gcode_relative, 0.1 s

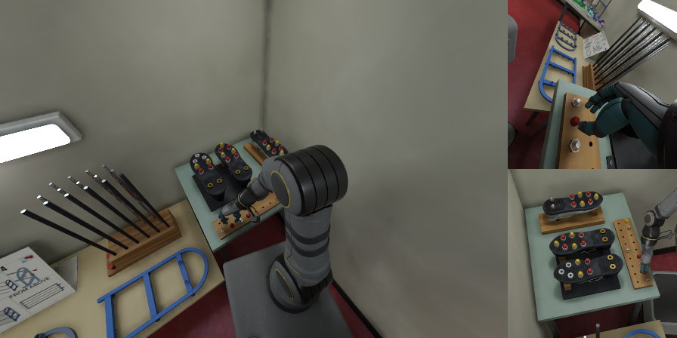R 323 126 847, -5 2 -100, 31 95 0, 25, tips 12 20 104, 20 58 105, 6 58 105. Base. Camera 14 134 1490, 63 -21 -75, -32 -95 0

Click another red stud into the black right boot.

G91 G1 X0.0 Y0.0 Z0.0 A0.0 B0.0 C0.0 S25.2
